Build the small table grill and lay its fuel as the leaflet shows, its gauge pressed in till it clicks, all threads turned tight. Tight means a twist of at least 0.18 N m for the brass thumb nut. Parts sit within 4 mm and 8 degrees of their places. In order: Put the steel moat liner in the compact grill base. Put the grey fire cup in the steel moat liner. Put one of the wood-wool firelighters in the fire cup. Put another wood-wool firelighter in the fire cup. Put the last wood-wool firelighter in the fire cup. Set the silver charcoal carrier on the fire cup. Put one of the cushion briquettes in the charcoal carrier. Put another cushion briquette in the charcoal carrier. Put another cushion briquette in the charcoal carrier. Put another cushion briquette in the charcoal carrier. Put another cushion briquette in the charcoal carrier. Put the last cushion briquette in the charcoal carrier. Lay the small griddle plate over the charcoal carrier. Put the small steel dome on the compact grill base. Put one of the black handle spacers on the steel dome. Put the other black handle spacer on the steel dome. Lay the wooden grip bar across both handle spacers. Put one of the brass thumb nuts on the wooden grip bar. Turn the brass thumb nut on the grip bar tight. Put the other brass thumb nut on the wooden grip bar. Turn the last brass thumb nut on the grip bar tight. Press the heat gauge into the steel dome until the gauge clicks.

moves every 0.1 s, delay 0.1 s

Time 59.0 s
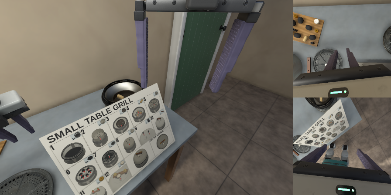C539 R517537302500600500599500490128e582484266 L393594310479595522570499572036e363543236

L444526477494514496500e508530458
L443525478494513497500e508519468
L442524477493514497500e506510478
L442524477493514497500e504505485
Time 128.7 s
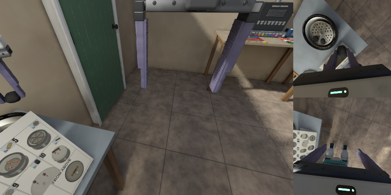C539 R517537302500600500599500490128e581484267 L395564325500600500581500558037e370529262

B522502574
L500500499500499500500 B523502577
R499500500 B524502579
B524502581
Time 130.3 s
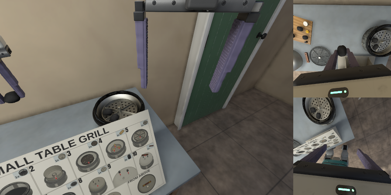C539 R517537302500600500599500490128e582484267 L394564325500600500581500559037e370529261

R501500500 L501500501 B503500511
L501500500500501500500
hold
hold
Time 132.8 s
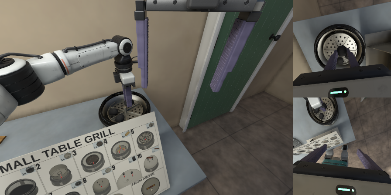C539 R517537302500600500599500490128e582484266 L481603363499600499533499406037e432537306

L509507507502507500500
hold
hold
hold
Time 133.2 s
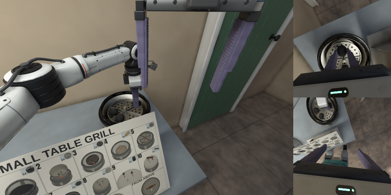C539 R517537302500600500599500490128e582484266 L487607366500600500520500402037e440540307

hold
L500501500
L501505499
L501517499
L500525500
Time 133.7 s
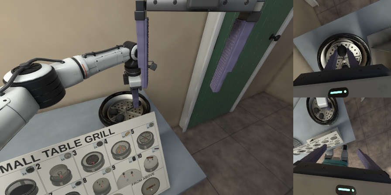C539 R517537302500600500599500490128e582484266 L487608366500600500520500402037e440540307

L500519500
L500509500500500500510
L500502500500500500509
hold
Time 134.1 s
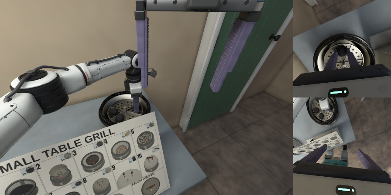C539 R517537302500600500599500490128e582484266 L487616365500600500520500402037e441544306

hold
hold
hold
hold
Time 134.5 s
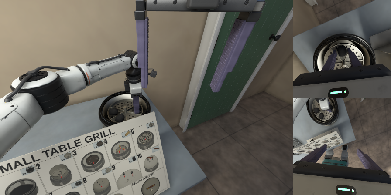C539 R517537302500600500599500490128e582484266 L487616366500600500520500402046e441544307

hold
L500489500
L498476499
L489466496
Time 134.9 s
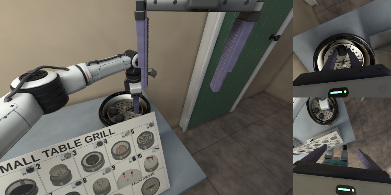C539 R517537302500600500599500490128e582484266 L487616365500600500520500402046e441543307

L477465491500499500496e470480499
L461476485500498499500e451484495
L448490479499498500500
L440497476499497500500
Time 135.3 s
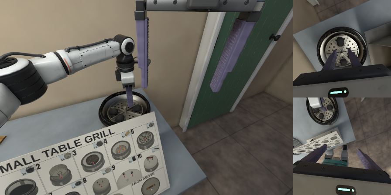C539 R517537302500600500599500490128e582484266 L477601362500600501521501402046e427536306

L438498476499497500500
L437499475499498500500
L436501475499498500500
L436504475499497500500e452501465
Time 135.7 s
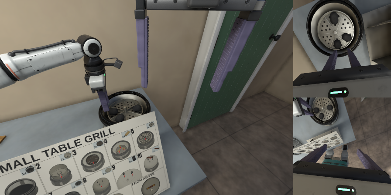C539 R517537302500600500599500490128e582484266 L451600352500600501525501403042e400536296

L437507475499497500500e457502463
L438509475499497500500e463503462
L438511475e466505459
L439511476499498501500e471504459
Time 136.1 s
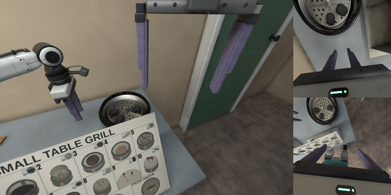C539 R517538302500600500599500490128e582484267 L424603341501600501529500404042e380538279

L438511476499497501500
L438511476499497500500
L439511476500497500500
L439511476
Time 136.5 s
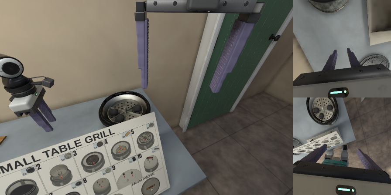C539 R517537302500600500599500490128e582484266 L397608330501600500533500405042e369540260

L438511475500498501500
L438511476500497501500
L439511476499497500500
L439511476500497500500
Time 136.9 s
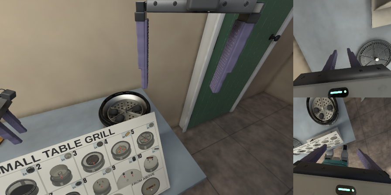C539 R517537302500600500599500490128e582484267 L373612321500600500536500407042e364540245

L439511476500497501500
L438511476500498501500
L439511477500498501500
L442511477500497501500
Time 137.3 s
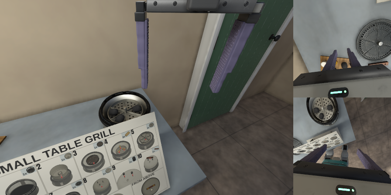C539 R517537302500600500599500490128e582484267 L343617309501600500540500408042e363540237

L448511480
L462512485500499501500
L476513491500499501500
L489508497
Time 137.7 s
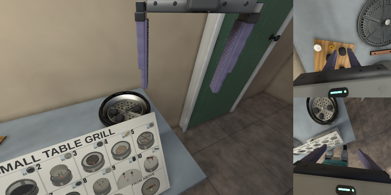C539 R517537302500600500599500490128e582484266 L321622300501600500543500409042e363541240

hold
hold
hold
hold
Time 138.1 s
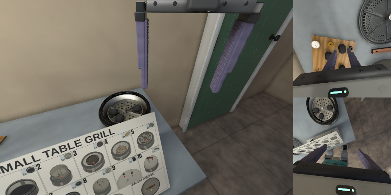C539 R517537302500600500599500490128e582484266 L318624299500600500543500410042e363541241

L499502500500498500500
L499507500500497500500
L500520500
L501529500
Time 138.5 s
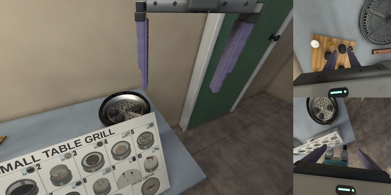C539 R517537302500600500599500490128e582484267 L318627299500600500545500411042e363541242

L500523500
L500510500
hold
hold
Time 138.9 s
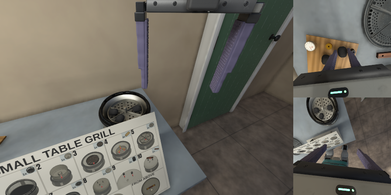C539 R517537302500600500599500490128e582484266 L318635299500600500545500411042e364543245

hold
L500500500500500500490
L500500500
hold
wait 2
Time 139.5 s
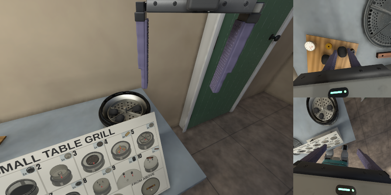C539 R517537302500600500599500490128e582484266 L318634299500600500545500411039e364543245

hold
hold
L500500500500500500492
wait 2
L500489500
L502478501
L512469504500503500500
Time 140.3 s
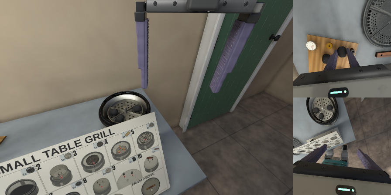C539 R517537302500600500599500490128e582484266 L318631299500600500545500411037e364543244

L524467508500506500500
L540474512500509500500
L552484516500512499500
L558489519499513499500
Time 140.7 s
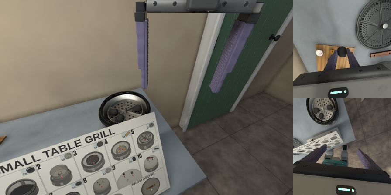C539 R517537302500600500599500490128e582484267 L331619303499600500536501407037e363540237

L561489519499514499500
L562489520500514499500
L562489519500514499500
L561489519500514499500
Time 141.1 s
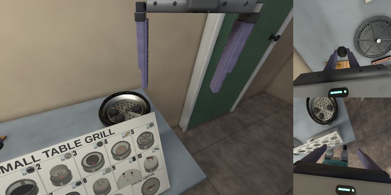C539 R517537302500600500599500490128e582484267 L357614312499600500516500401037e363539236

L561488520500514499500
L561488520500514499500
L561489520500514499500
Re500500500 L561489519500514499500e510501536
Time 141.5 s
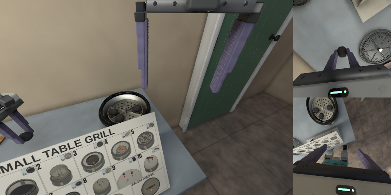C539 R517537302500600500599500490128e582484266 L384609320500600500494500400037e364541246

L561488519500514500500
L561487520500514500500
L561489519500514499500
L561489519500513499500
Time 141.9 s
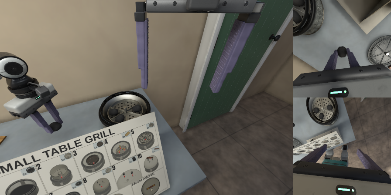C539 R517537302500600500599500490128e582484266 L411604329499600500473500404037e370542263

L560489519500513500500e529497543
L561489520500514500500e534494543
L561491520500514499500
L561495520500514499500
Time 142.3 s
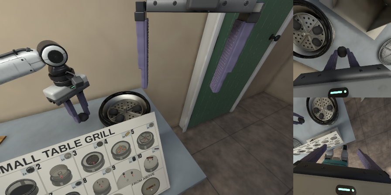C539 R517537302500600500599500490128e582484266 L437599337499600499454499411037e383540282

L561499519501514499500
L559503519501513500500
L556507518501513500500
L552514517501512499500e545504520
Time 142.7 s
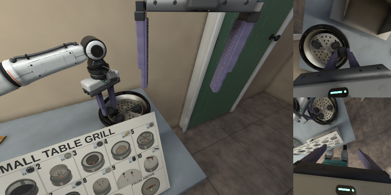C539 R517537302500600500599500490128e582484266 L463599345499600499437499422037e403540297

L548519515501511499500e542504515
L536518512501508500500
L523514508501505500500
L510507504501503499500
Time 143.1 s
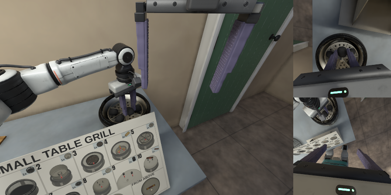C539 R517537302500600500599500490128e582484266 L482606351499600499426499432037e422542304

L503502501
hold
hold
L499516500
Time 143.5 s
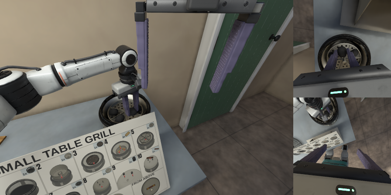C539 R517537302500600500599500490128e582484266 L483607352500600500425500434037e424543305

L499530500
L499525501
L500510501500500500510
L500501500500500500509
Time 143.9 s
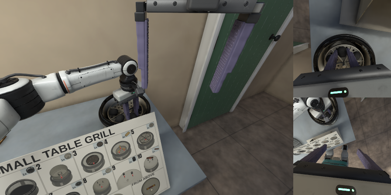C539 R517537302500600500599500490128e582484266 L483616352500600500425500434037e424548305

hold
L500500500
hold
hold
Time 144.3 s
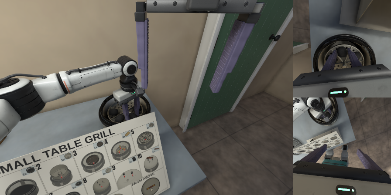C539 R517537302500600500599500490128e582484266 L483617352500600500425500434046e424548305

hold
hold
L500490500
L498478499500499500500
L489469498500492500500
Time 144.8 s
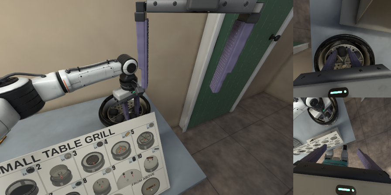C539 R517537302500600500599500490128e582484266 L483614352500600500425500434046e424547305

L477467495499484499500
L463474492498476498500e464487490
L453485489498470498500
L448494488498466498500
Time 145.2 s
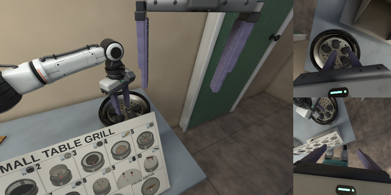C539 R517537302500600500599500490128e582484266 L471601349502600499447500415046e415541302

L446498488499464498500
L445500488499463498500
L445500488499463498500
L445503489499463498500e462499467
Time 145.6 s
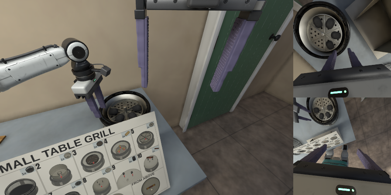C539 R517537302500600500599500490128e582484266 L447600344506600501498501400046e394542291

L445505489500463498500
L445507489500463498500
L444509489500463498500
L444509489501464498500
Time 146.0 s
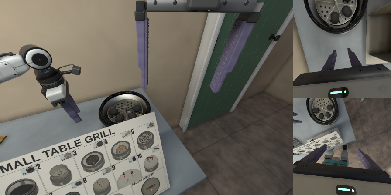C539 R517537302500600500599500490128e582484266 L423603339508600505552500415046e378543276

L444509489502464499500
L444509489502463499500
L443508490502463499500
L443508490502464499500
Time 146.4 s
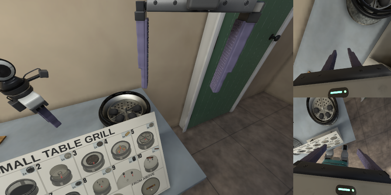C539 R517537302500600500599500490128e582484266 L399607334506599512589500455046e368543258

L443509489502464500500
L443509489502463500500
L442509489502463501500
L442509488502463501500
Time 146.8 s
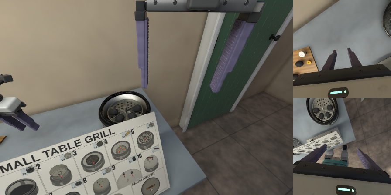C539 R517537302500600500599500490128e582484266 L374610330499599517600500509046e364541245

L443509488503464501500
L442508487503464502500
L442508487502463502500
L442509487502463502500
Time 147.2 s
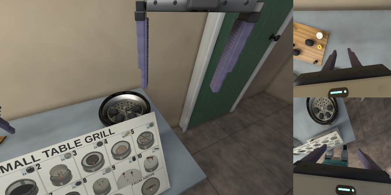C539 R517537302500600500599500490128e582484266 L348614324488598516580500560046e363539239

L442509487501464503500
L443508487501464503500
L444508487501463503500
L445509487501465503500
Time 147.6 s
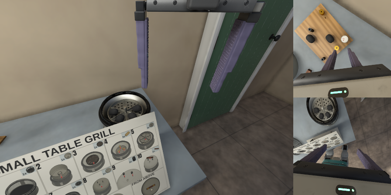C539 R517537302500600500599500490128e582484266 L323618318478597509536500593046e363541242

L450510488500468503500e508508532
L463510491500476503500
L476508495500485503500
L489507497500493501500
